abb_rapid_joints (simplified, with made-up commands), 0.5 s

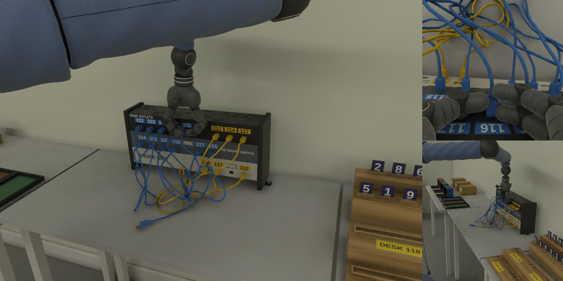R joints 99 43 -107 98 -72 5 58, 812 -254 184, 6 9 -99, 5 99 9, 5, tips 0 -16 159, 15 9 160, -15 15 161. Torso joints 719. Base. Camera -198 -680 624, 87 29 -39, 30 -95 -4
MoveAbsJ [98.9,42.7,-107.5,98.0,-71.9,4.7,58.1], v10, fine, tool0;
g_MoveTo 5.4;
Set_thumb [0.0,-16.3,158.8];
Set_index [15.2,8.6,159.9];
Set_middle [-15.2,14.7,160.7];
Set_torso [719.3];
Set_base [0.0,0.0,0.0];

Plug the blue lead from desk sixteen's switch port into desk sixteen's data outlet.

MoveAbsJ [99.7,42.4,-108.4,98.1,-71.8,5.2,58.6], v10, fine, tool0;
g_MoveTo 24.2;
Set_thumb [0.0,-24.4,158.2];
Set_index [15.2,22.2,159.8];
Set_middle [-15.2,23.2,159.7];
Set_torso [717.9];
Set_base [-0.1,0.0,0.0];
